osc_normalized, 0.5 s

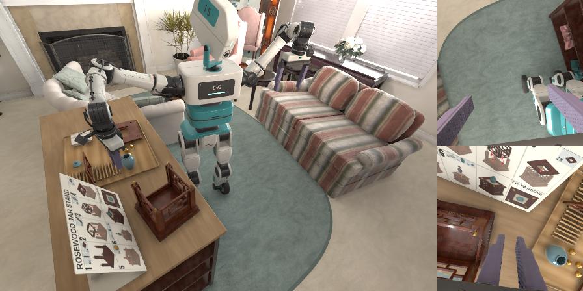R 395 -527 1077, -6 -4 -100, -89 -45 7, 20. L 298 324 1266, 0 0 -100, 0 -100 0, 128. Base. Camera 1061 -381 1716, -68 31 -67, 36 93 6

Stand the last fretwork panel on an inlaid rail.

[-0.319, -0.433, -0.098, -0.036, -0.041, -0.857, 0.69, 0.000, 0.000, 0.000, 0.000, 0.000, 0.000, -1.00, 0.000, 0.000, 0.000]
